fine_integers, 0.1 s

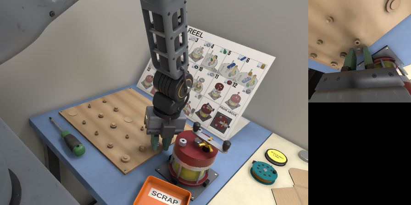R 491 -13 21, 0 0 -100, 77 -63 0, 21. Base. Camera 58 -277 455, 70 49 -52, 64 -75 15
49106,-1326,2084,28383,13457,21,2122,0,0,0

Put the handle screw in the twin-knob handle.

49084,-1328,2116,28389,13448,19,622,21,0,2
